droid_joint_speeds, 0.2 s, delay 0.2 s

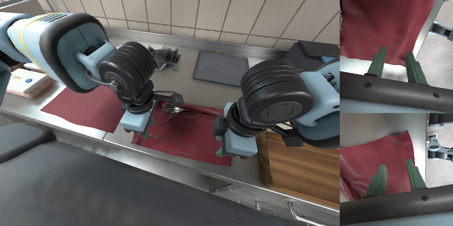R joints 118 29 -83 127 94 -95 4, 359 -77 56, 0 1 -100, -100 -9 0, 36. L joints 131 41 -95 135 -82 85 7, 346 140 56, 0 0 -100, -100 -7 0, 35. Torso joints 381. Base. Head 17 54. Camera 193 22 393, 56 17 -81, 30 -95 0

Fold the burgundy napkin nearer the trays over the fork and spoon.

[-0.05, 0.01, -0.04, 0.03, -0.07, 0.03, 0.01, 0.67, -0.05, -0.01, -0.04, 0.02, -0.08, -0.03, 0.04, 0.68, 0.000, 0.000, 0.000, 0.00, 0.00, 0.00]
